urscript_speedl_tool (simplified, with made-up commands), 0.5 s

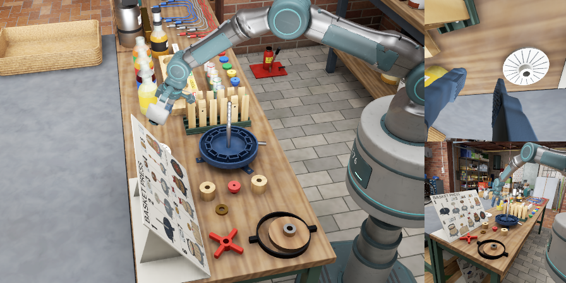R -190 928 1214, -35 93 11, -29 0 -96, 50. Camera 1034, -1 65 76, 100 1 0

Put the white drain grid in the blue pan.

speedl(in_tool([0.049, 0.060, -0.019, -0.47, -0.13, -1.11]), a=5)
rq_move(113)
